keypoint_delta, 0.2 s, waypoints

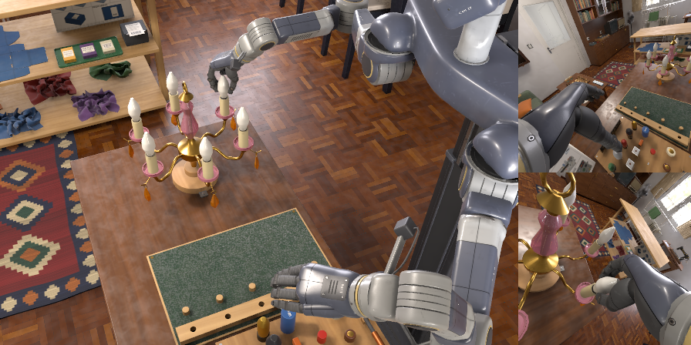R -100 977 1293, -1 100 4, -90 -2 43, 25, tips 14 28 124, 24 68 125, 6 68 125, -10 41 57, -22 42 51. L 93 785 499, -7 91 41, 97 16 -20, 96, tips 15 12 123, 21 -106 124, 4 -106 125, -13 -107 122, -28 -104 102. Base. Camera 1217, 0 72 70, 100 0 0

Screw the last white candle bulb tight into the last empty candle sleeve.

R498499501478499496521499504t504523492i498489497m500489496r500500500l501499500 L500500500 B500500500
